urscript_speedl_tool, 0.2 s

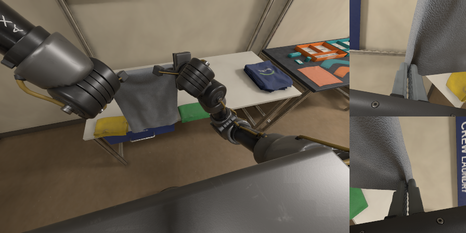R 4 290 443, -22 43 88, -10 -90 41, 5. L -249 290 378, -22 42 88, 11 91 -40, 5. Base. Head -14 54. Camera 1604, 0 81 58, 100 0 0

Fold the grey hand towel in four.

speedl(in_tool([0.000, 0.000, 0.000, 0.00, 0.00, 0.00]), a=5) # right
rq_move(243) # right
speedl(in_tool([0.000, 0.000, 0.000, 0.00, 0.00, 0.00]), a=5) # left
rq_move(242) # left
set_base([0.000, 0.000, 0.00])
set_head([0.00, 0.00])
